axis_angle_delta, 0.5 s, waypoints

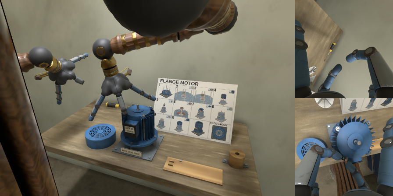R 490 58 201, 14 -16 -98, -81 -59 -2, 24, tips 0 -22 163, 143 0 160, 1 21 163, -146 0 158. L 581 410 289, 78 26 -57, -6 94 34, 24, tips 0 22 163, 144 0 160, 0 -22 163, -146 0 157. Base. Camera -138 -316 569, 85 35 -39, 37 -93 -2

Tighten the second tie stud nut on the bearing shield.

right position: 0.0 0.0 -0.6; rotation: 0.26 0.61 -0.75 1.0; gripper: 1.3; thumb: 0.0 0.4 -0.2; index: 0.2 0.0 -0.2; middle: -0.1 -0.5 -0.3; ring: 0.2 0.0 0.1
left position: 0.0 0.0 0.0; gripper: 2.5; thumb: 0.0 0.0 0.0; index: 0.3 0.0 -0.3; middle: 0.0 0.0 0.0; ring: 0.0 0.0 0.0
base: 0.0 0.0 0.0
